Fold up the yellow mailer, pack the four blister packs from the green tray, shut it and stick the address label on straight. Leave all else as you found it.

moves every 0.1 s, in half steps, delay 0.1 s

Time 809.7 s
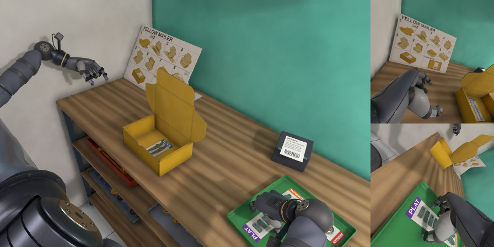C538 R569664355521597515441500580042t515507624i515586625m506544574r490540566l479539559e530624268 L420626486567555450446490416037t515489624i515417626m506456574r490460566l479461560e340625422

hold
Rt500504500i500496500
Rt500505500i500495500
Rt500505500i500495500
Rt500504500i500495500
Rt500504500i500495500
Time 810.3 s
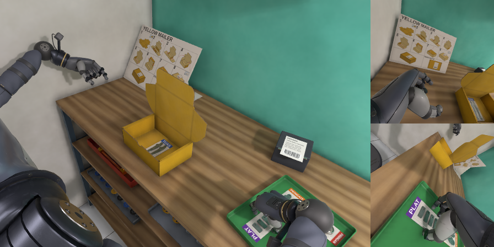C538 R569664355521597515441500581035t515512624i515581625m506544574r490540566l479539559e530624268 L420626486567555450446490416037t515489624i515417626m506456574r490460566l479461560e340625422

Rt500504500i500495500
Ri500499500
Rt501504500i501495500
Rt501509499i501490498m500500497r500500497l500500498
Rt501514498i501485497
Rm500500497r500500497l501500497
Rt501516498i502486498m500500497r500500497
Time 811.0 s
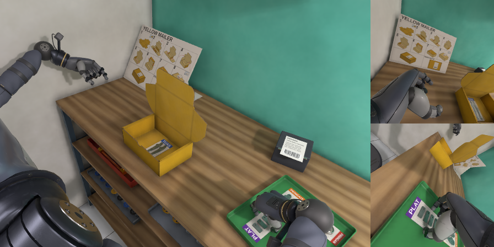C538 R569664355521597515441500581030t515515624i515576625m506544571r490540563l479539557e530624268 L420626486567555450446490416037t515489624i515417626m506456574r490460566l479461560e340625422

Rm500500497r500500497l501500498
Rm500500497r500500497l500500498
hold
Rt501515498i501485498m500500497r500500497l500500498
hold
Rm500500497r500501498l500501498
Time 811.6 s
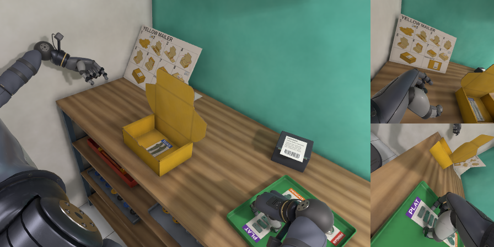C538 R569664355521597515441500581030t515515624i516576625m506544567r490540560l479540554e530624268 L420626486567555450446490416037t515489624i515417626m506456574r490460566l479461560e340625422

R502496501
R502470501
R495442504i501485497m500501498r499501499l500501499
R469440518500498500500
R441458538
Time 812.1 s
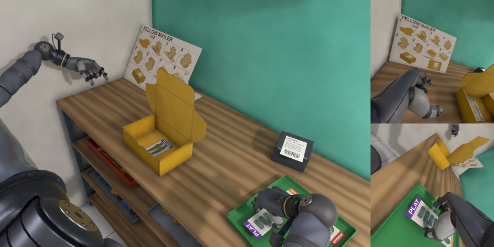C538 R569657356521597516441500580030t515515624i515576626m506544564r490541557l479541552e531622268 L420626486567555450446490416037t515489624i515417626m506456574r490460566l479461560e340625422

R422472549500496500500r500501499l500501499
R414476556
R411478558500498500500
R409478557500498500500
R409480557499496502500
